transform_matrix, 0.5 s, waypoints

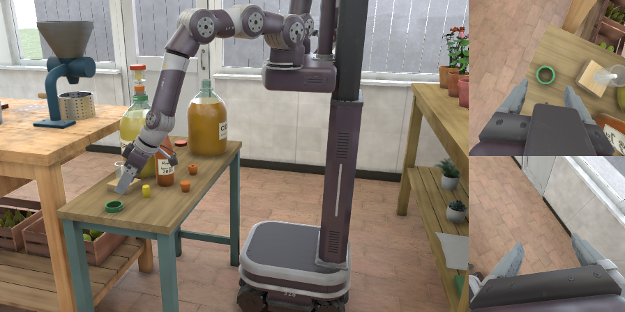R 16 -576 305, 45 -60 -66, -43 -80 42, 94. L 457 553 85, 51 9 -85, 20 -98 1, 74. Base. Camera -125 1517 563, 24 -91 -34, -97 -25 0
right matrix: 0.780 -0.434 0.451 0.016 -0.096 -0.795 -0.599 -0.576 0.619 0.424 -0.662 0.305; gripper: 0.094
left matrix: 0.835 0.198 0.514 0.457 0.175 -0.980 0.094 0.553 0.522 0.012 -0.853 0.085; gripper: 0.074
base: 0.000 0.000 0.000

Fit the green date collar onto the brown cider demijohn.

right matrix: 0.780 -0.434 0.452 0.015 -0.096 -0.795 -0.599 -0.576 0.619 0.424 -0.661 0.305
left matrix: 0.834 0.193 0.517 0.474 0.169 -0.981 0.094 0.556 0.526 0.009 -0.851 0.062
